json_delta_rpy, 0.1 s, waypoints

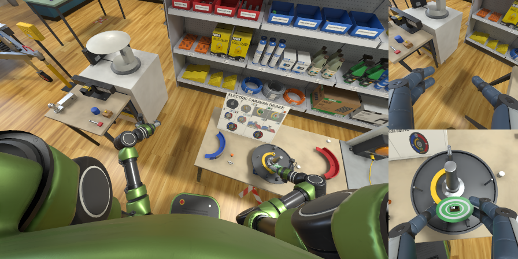R 378 -465 934, 48 -12 -87, -22 -98 1, 57, tips 0 -36 144, 12 37 147, -12 39 146. L 497 320 1106, 72 26 -64, 34 -94 0, 69, tips 0 44 145, 12 -43 146, -12 -42 146. Base. Camera 98 7 1791, 49 6 -87, 12 -99 0

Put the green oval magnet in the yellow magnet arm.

{"right": {"position": {"x": 2.0, "y": 0.2, "z": -14.0}, "rotation": {"roll": 0.0, "pitch": 0.4, "yaw": -0.3}, "grip": 0.33, "thumb": {"thumb_x": 0.0, "thumb_y": 28.0, "thumb_z": -7.0}, "index": {"index_x": 0.0, "index_y": -23.7, "index_z": -5.0}, "middle": {"middle_x": 0.0, "middle_y": -25.1, "middle_z": -5.0}}, "left": {"position": {"x": 0.0, "y": 0.8, "z": -0.2}, "rotation": {"roll": -0.6, "pitch": 0.4, "yaw": 0.3}, "thumb": {"thumb_x": 0.0, "thumb_y": 0.3, "thumb_z": 0.0}, "index": {"index_x": 0.0, "index_y": 0.2, "index_z": 0.1}, "middle": {"middle_x": 0.0, "middle_y": -0.1, "middle_z": 0.0}}, "base": {"forward": 0.0, "left": 0.7, "turn_left": 0.0}}
